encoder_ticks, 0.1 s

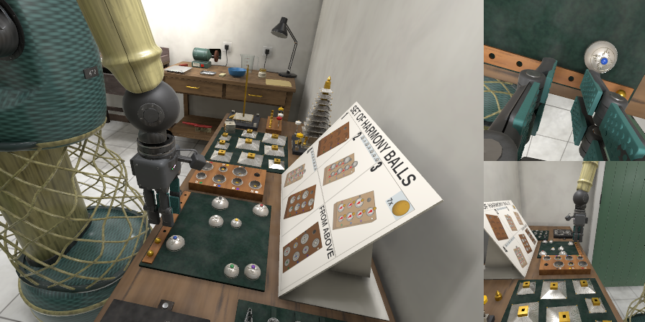R joints 145 16 -7 131 -37 -14 24, 535 -332 62, 0 1 -100, -6 -100 -1, 28. Torso joints 577. Camera 705 -696 429, -4 86 -52, 99 10 8
3694,2231,1971,3539,1626,1887,2327,28,577

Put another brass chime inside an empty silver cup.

3697,2250,1932,3544,1606,1897,2306,28,578
